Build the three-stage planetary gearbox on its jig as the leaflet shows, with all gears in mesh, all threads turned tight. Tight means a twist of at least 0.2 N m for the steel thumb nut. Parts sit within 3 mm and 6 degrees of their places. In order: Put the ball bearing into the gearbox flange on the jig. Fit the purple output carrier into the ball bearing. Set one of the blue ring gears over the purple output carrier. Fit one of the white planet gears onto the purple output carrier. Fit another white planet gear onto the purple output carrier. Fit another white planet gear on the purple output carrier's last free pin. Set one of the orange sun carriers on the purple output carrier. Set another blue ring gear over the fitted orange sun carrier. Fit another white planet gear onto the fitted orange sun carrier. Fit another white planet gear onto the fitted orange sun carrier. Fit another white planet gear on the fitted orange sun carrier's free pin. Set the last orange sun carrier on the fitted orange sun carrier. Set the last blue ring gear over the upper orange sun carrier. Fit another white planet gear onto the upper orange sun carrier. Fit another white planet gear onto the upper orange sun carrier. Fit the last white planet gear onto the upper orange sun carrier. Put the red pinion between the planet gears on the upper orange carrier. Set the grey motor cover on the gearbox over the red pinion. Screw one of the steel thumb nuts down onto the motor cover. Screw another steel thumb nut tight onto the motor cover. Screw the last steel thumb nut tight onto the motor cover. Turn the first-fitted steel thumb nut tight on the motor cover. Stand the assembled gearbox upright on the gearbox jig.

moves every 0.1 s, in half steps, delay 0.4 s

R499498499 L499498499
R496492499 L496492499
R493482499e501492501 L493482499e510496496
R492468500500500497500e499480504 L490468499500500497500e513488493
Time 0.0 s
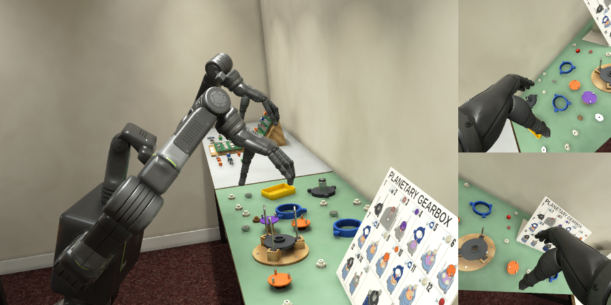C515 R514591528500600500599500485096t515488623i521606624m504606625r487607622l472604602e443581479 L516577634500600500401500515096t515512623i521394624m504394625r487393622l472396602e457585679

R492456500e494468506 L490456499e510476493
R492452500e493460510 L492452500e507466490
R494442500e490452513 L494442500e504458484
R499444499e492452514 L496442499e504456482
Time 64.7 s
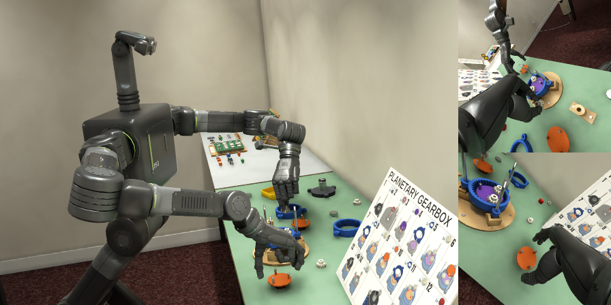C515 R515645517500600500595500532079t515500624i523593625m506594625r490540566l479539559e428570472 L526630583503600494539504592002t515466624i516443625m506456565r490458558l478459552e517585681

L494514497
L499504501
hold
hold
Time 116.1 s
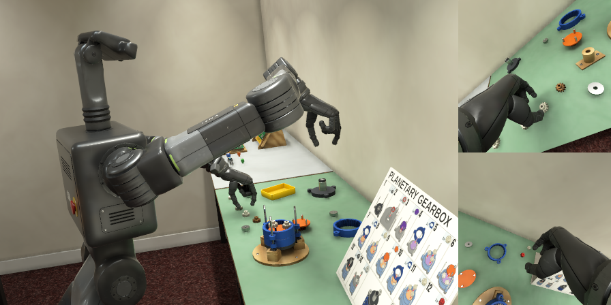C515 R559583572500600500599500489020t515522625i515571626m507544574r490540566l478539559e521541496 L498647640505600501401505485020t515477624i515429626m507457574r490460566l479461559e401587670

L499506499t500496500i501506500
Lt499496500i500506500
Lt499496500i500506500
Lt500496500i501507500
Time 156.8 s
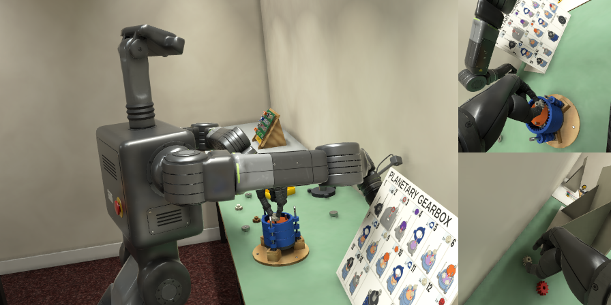C515 R599646543522598500523495403020t515523624i515571625m506543575r490540566l479539559e552579499 L519625557507600501420505560003t515467624i516443625m506455564r490458557l478459552e471585646

L499506499
hold
hold
hold
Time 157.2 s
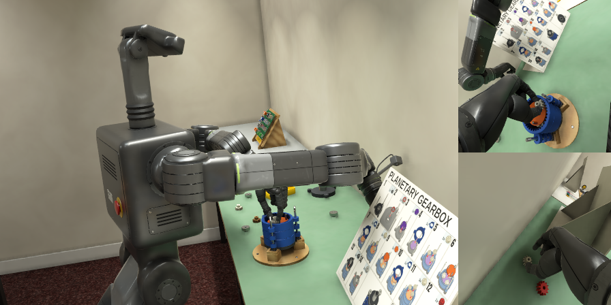C515 R599646543522598500523495403020t515523624i515571625m506543575r490540566l479539559e552579499 L519628557507600501420505560003t515467624i516443625m506455564r490458557l478459552e470587646

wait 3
R497512500t500503500i500498500 Lt501495499i501504499
R496526502500502500500t500505500i500496500 L499496499t500498500i500501500
R496530502t500505500 Lt500501500i500499500
R497522500t500505500i500496500 Lt500502500i500499500
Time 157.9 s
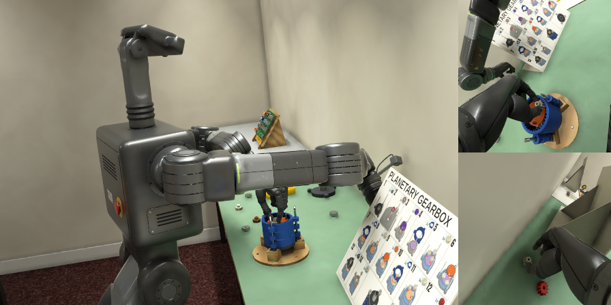C515 R599646543522598500523495403020t515523624i515571625m506543575r490540566l479539559e552579499 L519628557507600501420505560003t515467624i516443625m506455564r490458557l478459552e470588646

R499512499t500504500i500496500 Lt500502500i500498500
R499506499t500504500i500496500 L499496499t500503500i499497500
Rt500504500i500496500 L497488500t500505500i499492500m500500502r500500501l500501501
Rt499504500i500496500 L497476503t500509500i499489500m500501505r500501502l501502503
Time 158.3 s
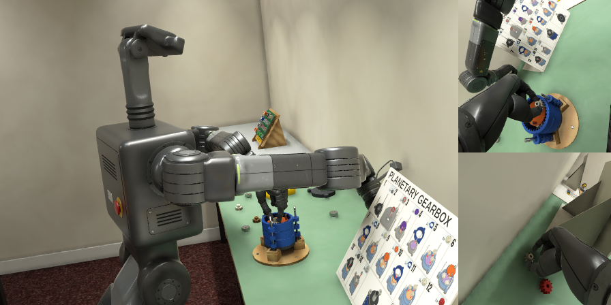C515 R599651543521598500522495403013t515527624i515568625m506543574r490540566l479539559e552581501 L519628557507600501420505560004t515468624i516442626m506455564r490458557l478459552e470588646

Rt499504500i500496500 L493460519500502500500t501506500m500500504r500502506l501503503
Ri500496500 L487450537m500499504l500501505
Rt500499500i500495500 L479458571500504500500i500498500m500499503r500500504l500500504
Rt500504499i500496499m500501499r500500499 L471478600499508501500t500501500m500500502r500499503
